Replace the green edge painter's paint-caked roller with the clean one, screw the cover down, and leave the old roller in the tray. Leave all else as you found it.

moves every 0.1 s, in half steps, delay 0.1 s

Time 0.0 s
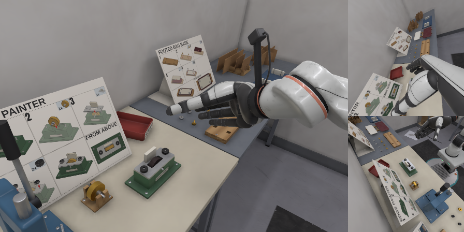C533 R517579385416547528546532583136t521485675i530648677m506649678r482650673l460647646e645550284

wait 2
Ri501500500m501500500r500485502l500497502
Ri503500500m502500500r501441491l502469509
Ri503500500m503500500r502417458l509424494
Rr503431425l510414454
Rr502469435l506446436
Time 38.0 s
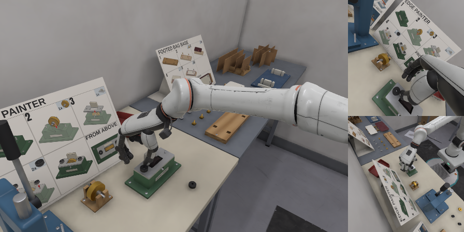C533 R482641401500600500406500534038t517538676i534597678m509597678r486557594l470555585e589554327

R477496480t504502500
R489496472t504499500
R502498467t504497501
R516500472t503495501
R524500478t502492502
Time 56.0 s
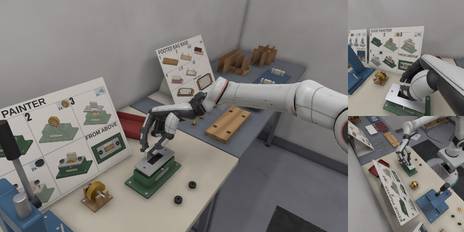C533 R493633407463577448418500558006t521550676i534577678m508578678r486559581l469559573e595557339

R532476511
R556486519
R575494526
R583498530
R587502530
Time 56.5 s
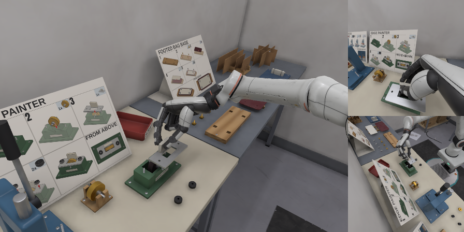C533 R509630413462577448419499558006t521550676i534577678m508578678r486560580l469559572e601555339

R586502529
R587500530
R584500531
R583506530
R583514530
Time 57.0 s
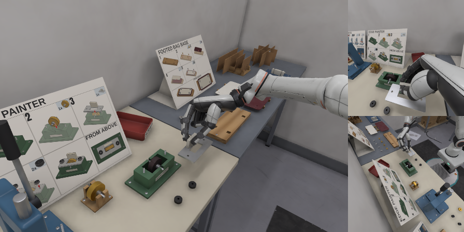C533 R532631421462577448419499558006t521550676i534577678m508578678r486560580l469559572e608556343

R564536521
R542556514
R521564506
R507558500
R501544498
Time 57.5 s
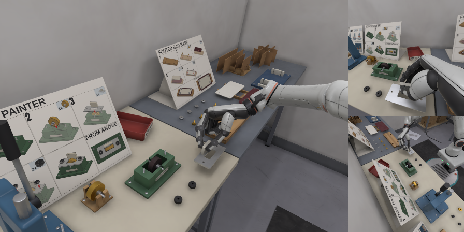C533 R542645425463576447418500557006t521550676i534577678m508578678r486560580l469559572e610560349

R500530497
R501516498
hold
R501498498
hold
R500498497
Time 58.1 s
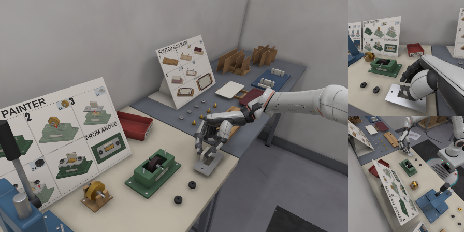C533 R542649425463577447418500557006t521550676i534577678m508578678r486560580l469559572e610561351

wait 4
Rm500487494r500501499
hold
R501496496
hold
hold
hold
